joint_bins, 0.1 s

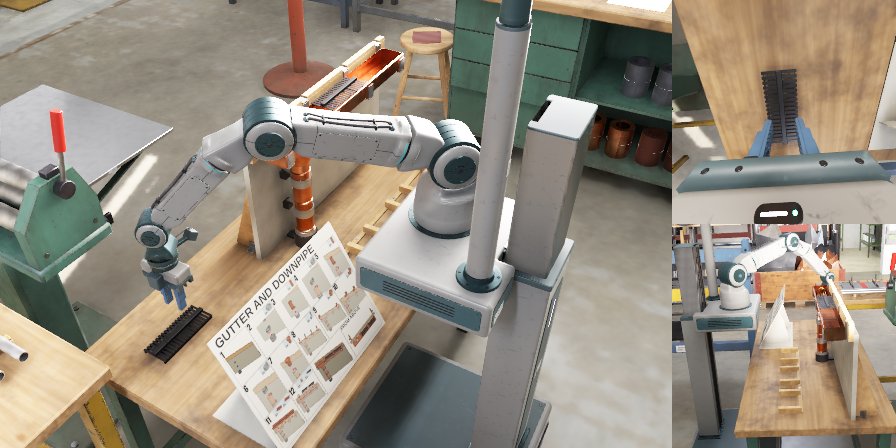R joints -41 68 -7 69 10 44 121, 563 382 112, -1 0 -100, -100 1 1, 32. Torso joints 605. Base. Camera -349 1075 1211, 42 -65 -64, -85 -52 -4

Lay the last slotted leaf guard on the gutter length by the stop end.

128 133 128 123 128 127 128 73 128 128 128 128
